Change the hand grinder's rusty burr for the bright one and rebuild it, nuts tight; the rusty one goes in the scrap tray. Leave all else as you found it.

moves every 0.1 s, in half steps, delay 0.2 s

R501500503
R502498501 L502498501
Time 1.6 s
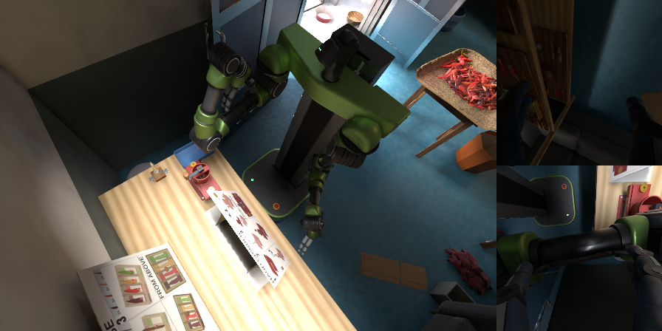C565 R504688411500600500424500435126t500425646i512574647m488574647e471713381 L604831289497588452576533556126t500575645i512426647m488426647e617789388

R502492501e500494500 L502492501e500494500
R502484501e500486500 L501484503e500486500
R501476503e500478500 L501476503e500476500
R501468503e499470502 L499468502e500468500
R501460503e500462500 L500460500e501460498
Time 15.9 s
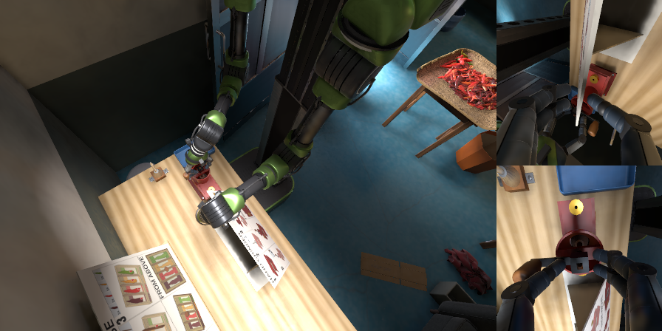C565 R463740358500600500581500559033t500475646i512525647m488525647e500693451 L482728318513579560430550449020t500519646i512482647m488482647e551691351

Rt500506500i500495500m500495500 Lt500494500i500505500m500505500
Rt500506500i500495500m500495500 Lt500495500i500505500m500505500
Rt500501500i500499500m500499500 Lt500494500i500505500m500505500
Rt500509497i500494498m500494498 Lt500494500i500505500m500505500
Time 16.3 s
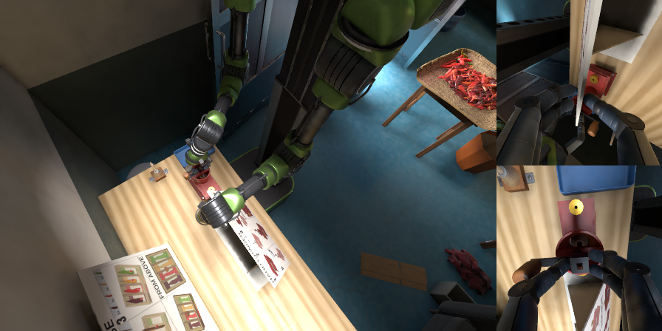C565 R463740358500600500581500559022t500481646i512520647m488520647e500693451 L482727318513579560430550449008t500512646i512488647m488488647e551691351

Rt500516492i500488495m500488495 Lt500499500i500505500m500505500
Rt500522489i500483493m500483493 Lt500498499i500501500m500501500
Lt500491495i500506497m500506497
Rt500520491 Lt500483491i500512494m500512494
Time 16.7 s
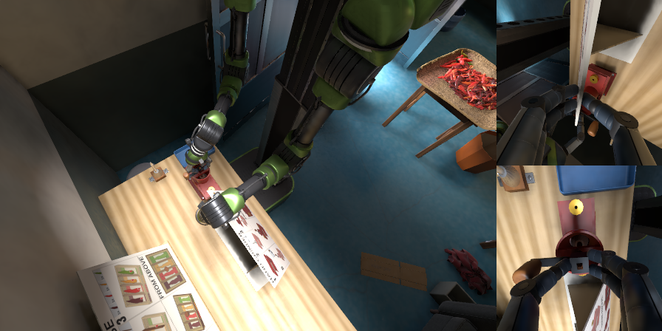C565 R463740358500600500581500559019t500483645i512519646m488519646e500693451 L482727318513579560430550449001t500509646i512492647m488491647e551691351

Lt500479488i500516492m500516492
hold
hold
Lt500481490
hold
R503496503 L503496503
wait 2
L501496502
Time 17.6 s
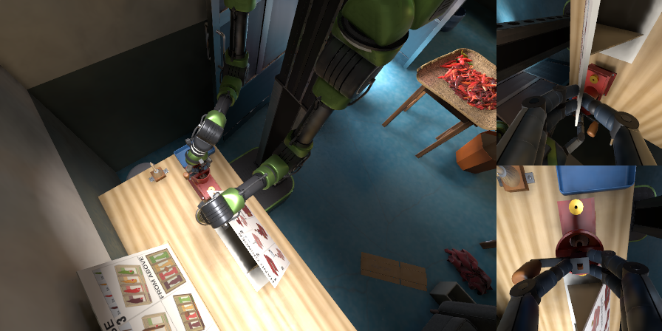C565 R463740358500600500581500559018t500483645i512518646m488519646e500693451 L482727318513579560430550449000t500507645i512493646m488493646e551691351

hold
hold
R501480502 L501498496
R501462502 L503498490500498500500
R498444499 L505498483500496500500
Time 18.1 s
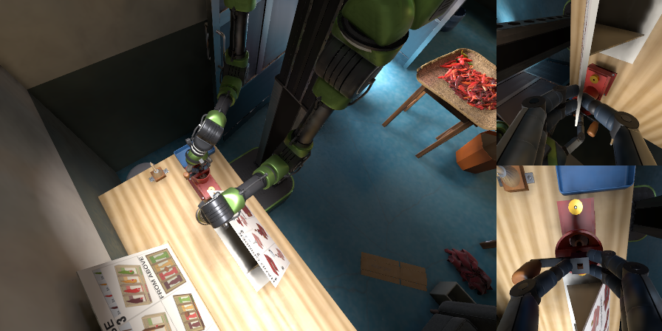C565 R464740358500600500581500559018t500483645i512518646m488519646e500693451 L483727318513579560430550449000t500507645i512493646m488493646e551691351

R491438495 L507498477500494500500
R470452480 L508498473500494500500
R448472463 L507498471500494500500
R423492443 L507498469500494500500
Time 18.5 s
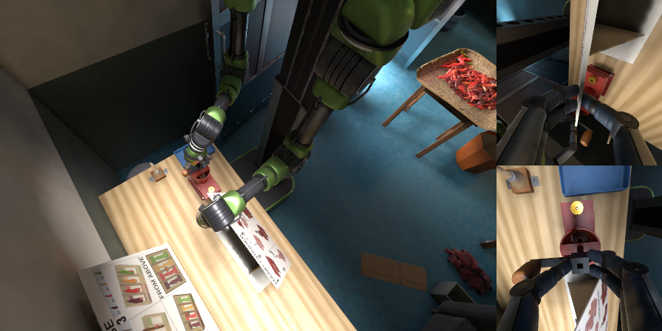C565 R462731357500600500581500559018t500483645i512519646m488519646e500693448 L483727315512579560432550447000t500507645i512493646m488493646e550691349

R406508431 L507498469500494500500
R399530427 L507498469499494502500
R404554431 L506498473499494502500
R425584446 L507498477
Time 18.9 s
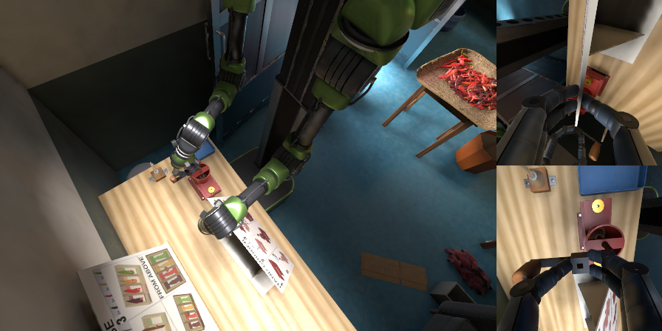C565 R448732346501600501581499559018t500483645i512519646m488519646e494691436 L484727309509579561433550445000t500507645i512493646m488493646e549690347

R448608463 L505498485500496500500
R472628483 L505498491
R489638495 Lt500486493i500512494m500512494
R498640501 L502496501t500495498i500504498m500504498
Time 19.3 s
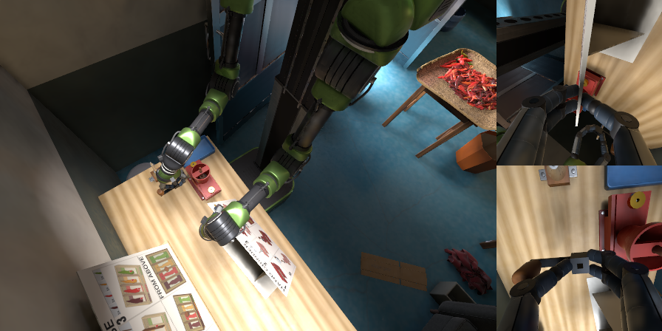C565 R438748339501600501581499559018t500483645i512519646m488519646e489688427 L485727306508579561435550443000t500507645i512493646m488493646e549690346

R503636503 Lt500501500i500499500m500499500
R503624505 Lt500502500i500498500m500498500
R505608506 Lt500503500i500497500m500497500
R503584503 Lt500503500i500496500m500496500
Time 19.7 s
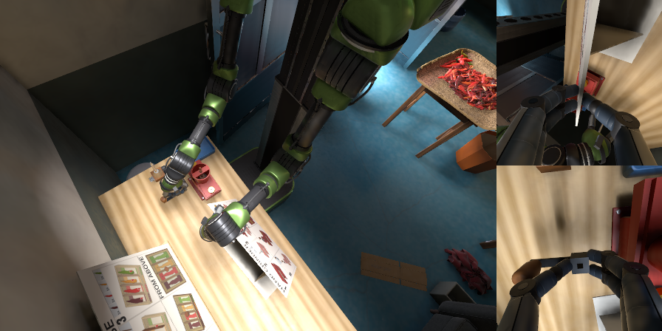C565 R437770338500600501581499559018t500483645i512519646m488519646e487687423 L485727306507579561435550443002t500510645i512491646m488491646e549690345

R503564503 L502496501t500512500i500488500m500488500
R503546503 L501492498t500516500i500485500m500485500
R503534503 L499488496
R503520503 L498474485
